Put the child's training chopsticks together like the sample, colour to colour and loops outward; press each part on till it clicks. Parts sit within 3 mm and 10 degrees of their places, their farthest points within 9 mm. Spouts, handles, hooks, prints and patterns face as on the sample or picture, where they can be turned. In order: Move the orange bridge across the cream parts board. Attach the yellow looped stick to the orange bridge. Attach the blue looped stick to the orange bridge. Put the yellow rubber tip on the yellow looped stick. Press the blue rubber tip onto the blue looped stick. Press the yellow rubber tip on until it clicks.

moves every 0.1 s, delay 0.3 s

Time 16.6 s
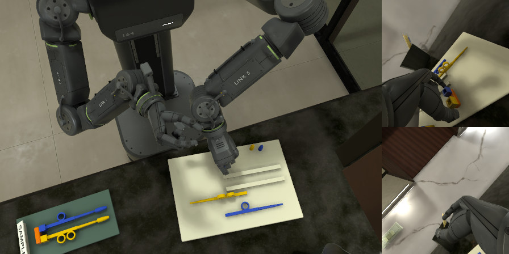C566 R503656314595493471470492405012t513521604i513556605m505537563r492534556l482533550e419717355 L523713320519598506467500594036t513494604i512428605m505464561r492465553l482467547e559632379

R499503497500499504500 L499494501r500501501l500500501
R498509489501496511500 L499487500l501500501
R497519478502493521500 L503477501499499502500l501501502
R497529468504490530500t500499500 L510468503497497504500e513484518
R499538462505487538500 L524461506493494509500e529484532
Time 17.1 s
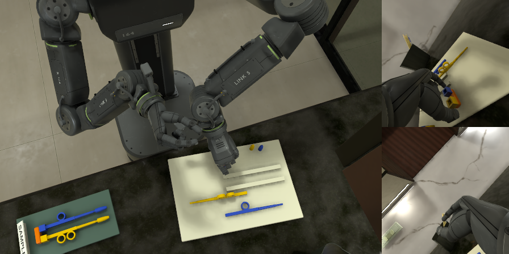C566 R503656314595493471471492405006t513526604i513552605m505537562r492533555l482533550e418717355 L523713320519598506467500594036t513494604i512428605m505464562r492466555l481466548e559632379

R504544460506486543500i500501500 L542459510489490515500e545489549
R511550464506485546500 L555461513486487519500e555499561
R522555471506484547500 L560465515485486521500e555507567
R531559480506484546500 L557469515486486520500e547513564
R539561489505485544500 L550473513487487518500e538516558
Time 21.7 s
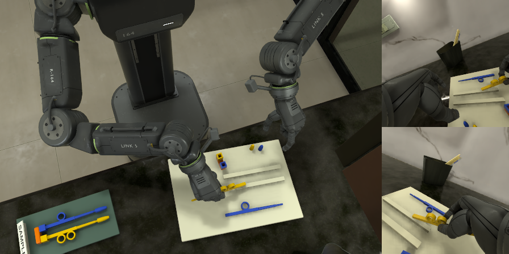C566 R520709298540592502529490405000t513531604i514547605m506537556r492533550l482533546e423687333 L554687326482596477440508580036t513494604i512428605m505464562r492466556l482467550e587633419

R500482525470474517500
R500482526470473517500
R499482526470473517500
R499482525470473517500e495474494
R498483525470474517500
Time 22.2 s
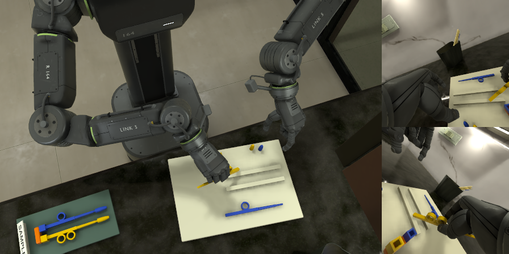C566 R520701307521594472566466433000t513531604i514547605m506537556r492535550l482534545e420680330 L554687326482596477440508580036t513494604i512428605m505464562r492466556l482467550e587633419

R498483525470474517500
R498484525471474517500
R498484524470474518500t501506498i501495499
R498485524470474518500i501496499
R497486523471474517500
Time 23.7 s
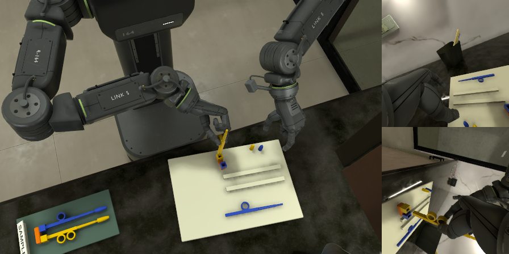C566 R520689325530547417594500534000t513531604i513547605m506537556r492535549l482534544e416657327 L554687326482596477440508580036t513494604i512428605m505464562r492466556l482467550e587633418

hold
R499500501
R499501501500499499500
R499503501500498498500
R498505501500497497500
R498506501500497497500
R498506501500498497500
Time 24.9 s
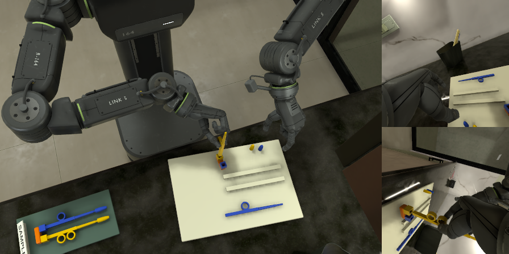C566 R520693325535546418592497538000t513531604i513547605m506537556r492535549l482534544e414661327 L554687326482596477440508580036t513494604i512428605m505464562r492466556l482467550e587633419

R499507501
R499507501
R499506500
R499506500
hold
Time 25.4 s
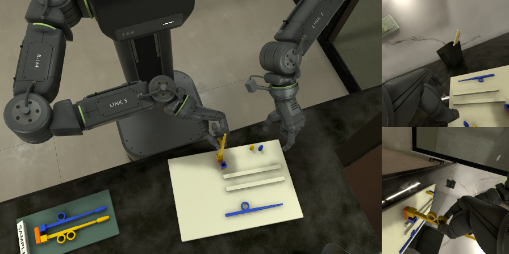C566 R520695325536546419592497538000t513531604i513547605m506537556r492535549l482534544e414663327 L554687326482596477440508580036t513494604i512428605m505464562r492466556l482467550e587633419

hold
hold
R499500501
hold
hold
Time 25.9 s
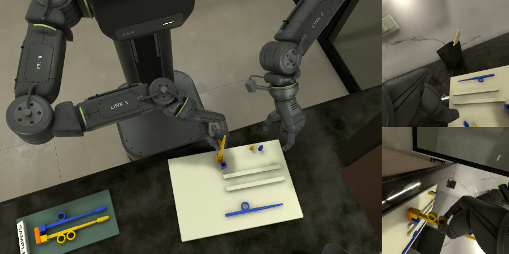C566 R520698325536546419592497538000t513531604i513548605m506537556r492535549l482534544e414665327 L554687326482596477440508580036t513494604i512428605m505464562r492466556l482467550e587633419

R497500500500492500500
R495500499500484500500
R492500496500474500500i501494499
R491500495500468500500t501507498i501493498m500500499
R490499494500464499500t501507498i501491497r500501499l500501499
R491499493500462499500t502509498i502489496m500501498r500501498
R491498492501465499500t502510497i502488496
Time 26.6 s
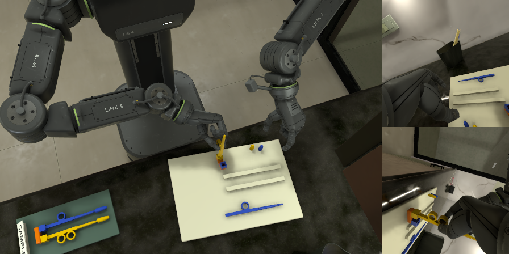C566 R520698325545546424587497550000t513531604i513548605m506537556r492535549l482534544e410663328 L554687326482596477440508580036t513494604i512428605m505464562r492466556l482467550e587633419

R492498492501469500500t502512496i502487495
R494498494501479500500m500500499l500500499
hold
Rt502509497i502490496
Rt501505498i501494497
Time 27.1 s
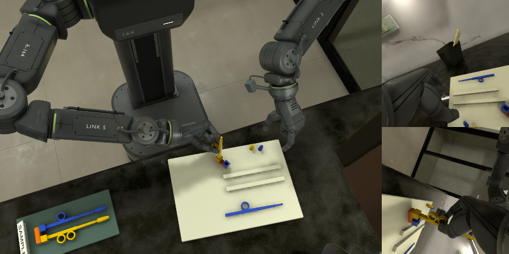C566 R518698323575545452555496583000t513532604i513547605m506538553r492536548l482535543e405649328 L554687326482596477440508580036t513494604i512428605m505464562r492466556l482467550e587633419

Rt501504498i501495498m500500501l501500501
Rr500500501
Rt501505499m500499502l501499502
Ri501495499
hold
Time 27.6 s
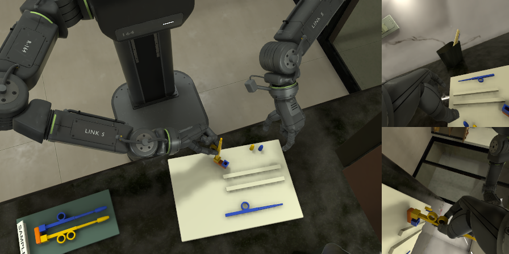C566 R518698322580546461546496589000t513531604i514547605m506538553r492536547l481535543e406646329 L554687326482596477440508580036t513494604i512428605m505464562r492466556l482467550e587633419

R500500501
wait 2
Rt500502499i500497499 Lt500495500i500505500
Rt500501500i500501500
R500499501t500499500 Lt500495500i500505500
Rt500498500i500502500 Lt500496500i500504500
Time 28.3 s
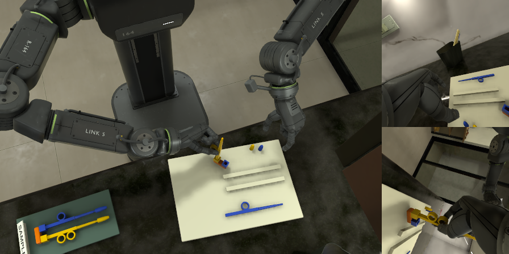C566 R518698323580546461546496589000t513531604i514547606m506537555r492536548l482534545e406646329 L554687326482596477440508580035t513494604i512428605m505464562r492466556l482467550e587633419

Rt501497500i500502500 Lt500497500i500504500r500500499
Rt501497500i500503500 Lt500499500i500502500
Rt500495500i499506500m500500502r500499502l500500501 Lt500498500i500503500
Rm500501503r500499504l500499503 Lt500499500i501500500
Rm500500504 Li500499500
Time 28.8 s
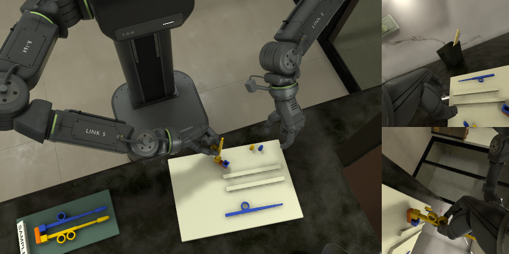C566 R518698323580546461546496589002t512529604i514549606m506537555r492536548l482534545e407646329 L554687326482596477440508580026t513487604i512434605m505464562r492467556l482467550e587633419

Rt500498500m500501503r499500503l500500503 Li500499500
Rm500500502l500500502
Rm499500502r500500502
Rl500500501
Rm500500502l500500501
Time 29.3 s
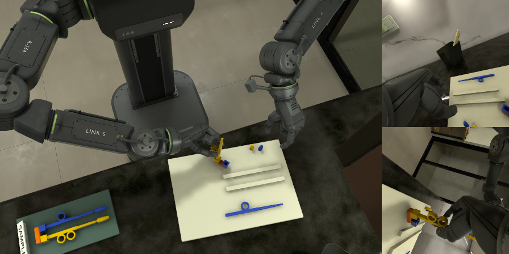C566 R518698323580546461546496589010t513524604i513555606m506537559r492535553l482533548e407646329 L554687326482596477440508580024t513486604i513435605m505464562r492467555l482467550e587633419

R495499503r500499501 L497501495500502501500
R488498507m500500501 L494506486500506503500
R476496512 L489512473500510505500
R462492516m500499501r500500501 L484519459499515507500
R449486520 L479523448499519509500
R437480522 L476527440499522510500
R430475521 L476529438498523511500
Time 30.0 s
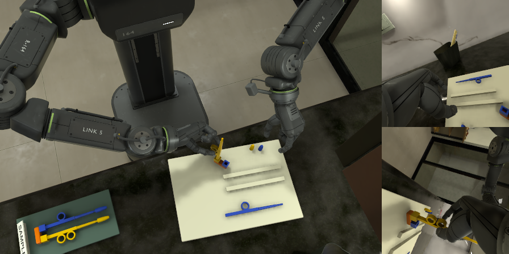C566 R515697324580546461546496589010t513523604i513556606m505537562r492534555l482533550e404645329 L552688323478595478444506583024t513486604i513435605m505464562r492467555l482467550e587633416

R426473516 L476529438498522511500
R431474500e440485543 L479529447497519509500
R441480477e454499534 L483531459497514507500
R456488455e474513517 L488532473498509505500
R471496439e493519500 L492530485
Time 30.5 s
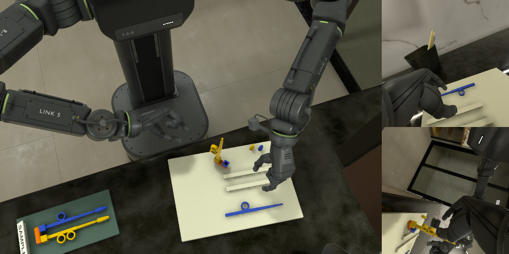C566 R492690331580546460547496588010t513523604i513556606m505536562r492534556l482533550e381638339 L544699301461591488468500595024t513486604i513435605m505464562r492467555l482467550e580640398

R484501435e508518488 L495523493
R493504440e517512483 L497514498
R498504450
R501504461 L500502502
R501502473
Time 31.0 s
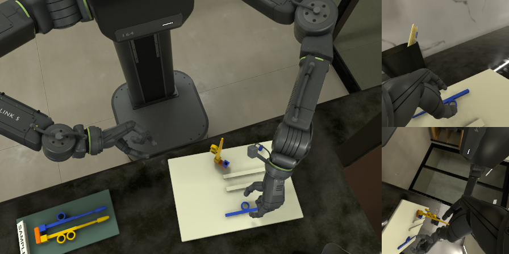C566 R476686315580546461546495589010t513523604i513556606m505536562r492534556l482533550e370641346 L539710290454588492481499598024t513486604i513435605m505464562r492467555l482467550e574653387

R501501484
hold
hold
hold
hold
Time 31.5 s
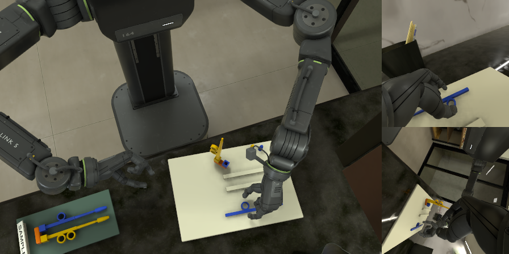C566 R475687300580546461546496589010t513523604i513556606m505536562r492534556l482533550e377644340 L538712289454588491481500598024t513486604i513435605m505464562r492467555l482467550e574654387

hold
hold
L500499502
L501499502
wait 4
L500506501t500495500i500505500
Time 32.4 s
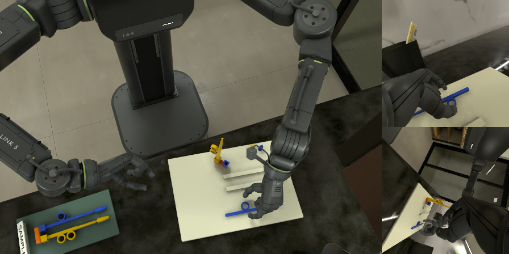C566 R475687299580546461546496589010t513523604i513556606m505536562r492534556l482533550e377644340 L539712290454588491481500598024t513486604i513435605m505464562r492467555l482467550e574654387

L500513501
L500517501i500505500
L500516501t500496500i500505500
L499511502t500496500i500505500
L499506502i500505500
Lt499498500i500502500
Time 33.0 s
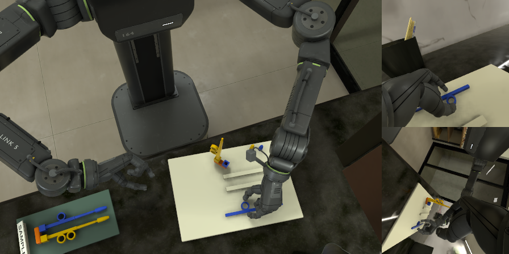C566 R475687299580546461546496589010t513523604i513556606m505536562r492534556l482533550e377644340 L539715289454588491481500598017t513482604i513440605m505464562r492467555l482467550e574656386

R500500501 Lt500493499i501508498m500500499l500500499
Lt500488497i502514496m500500497r500500497l500500498
Lt500486496i502515495l501500498
Lt500485496i502515496m500500497l501500498
Lm500500497r500500498l501499498
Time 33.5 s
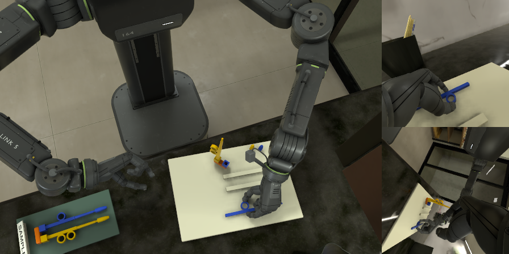C566 R475687299580546461546496589010t513523604i513556606m505536562r492534556l482533550e377644340 L539717290454588491481500598014t514480605i513443605m506464562r492467555l482467549e574657386

L499501501r500500498
Re502500499 L499494501m500500497r500500498l500500498e499493499
L499485502498501499500
L498476507493507495500m500500497r500500498l500500498
L498471514487514491500t500491498i501509497r500500498
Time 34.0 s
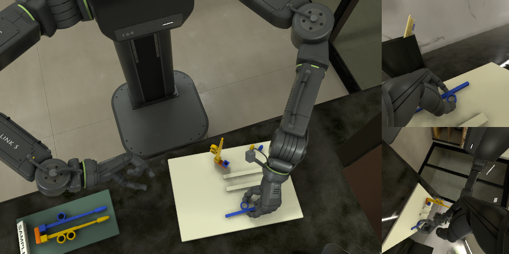C566 R475687299580546461546496589010t513523604i513556606m505536562r492534556l482533550e377644340 L539717290454588491481500598012t514479604i513445605m506464557r492467551l483467547e574657386

L497471520480521487500i500502500m500499498r500499498l500499498
L497472523476526485500t500499500i499500500
L497477521478525486500t499504503i499496503m500500509r500500507l500501506
L498485514485517490500t499502503i499497503
Lt499501502
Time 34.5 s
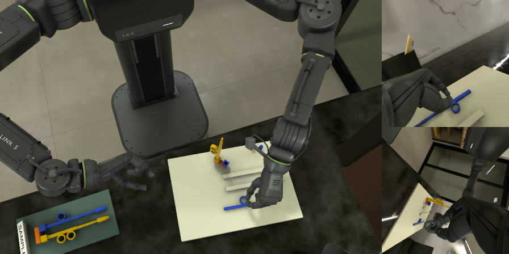C566 R475687299580546461546496589010t513523604i513556606m505536562r492534556l482533550e377644340 L538708293461591485496515599000t514468602i514455603m506463554r492466548l482466544e577652390

Lt500496501i500503501
L498499502t500494500i501506500
Lt500494500
Lt500494498i501507498m500500499
Lt501489496i502512496m500500497r500500498l500499498
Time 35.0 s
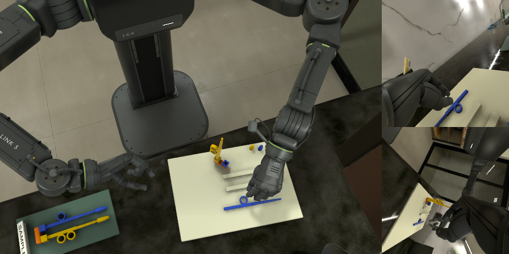C566 R476687299580546461546496589010t513523604i513556606m505536562r492534556l482533550e377644340 L538704297467592477517530594000t513468605i513453606m506463563r492467556l482468550e582654397

Lt501494498i501507498l501500498
Lm500500497r500500497l501500498
Lt501495498m500500497l500500498
Lt501495498i501504498r500499498
Ll500499499
hold
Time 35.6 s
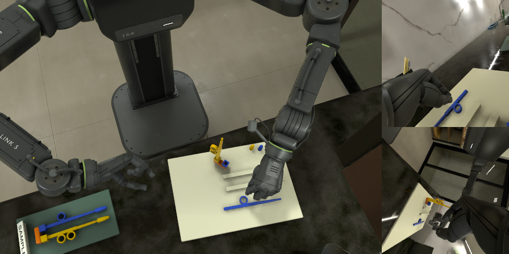C566 R476687299580546461546496589010t513523604i513556606m505536562r492534556l482533550e377644340 L538704297467592477517530594000t512466605i514457605m506463559r492467553l483467548e582654397

Lt500496499i500500499m500500501
Lt500497499i500499500m500500502r500500502l500500502
Lm500500503
Li500499500m500500503r500500502l500501502
Lt500496499
Lr500500501
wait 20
Lt500496498m500500499
Lr500500499
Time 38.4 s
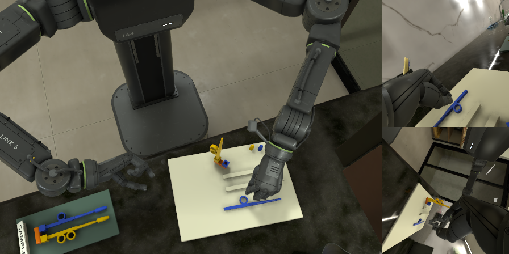C566 R476687299580546461546496589010t513523604i513556606m505536562r492534556l482533550e377644340 L538704297467592477517530594000t512467605i515458605m506463561r492466554l482467549e582654397

Lt500495498i500501499
Lt501494498i501502499m500500499l500499499
L500499501500499500500r500500499
L500500499504495503500t501501500i500495501
L501501497509490506500t500513500i499483502m500500501r500500501l500500501
L502502494515484510500t500521500i498476502m500500503
L503504491519480513500i498477500
L502508491520479513500r500500501l500501501
L501512492519481512500i499494497
L499516495513486508500t500501500
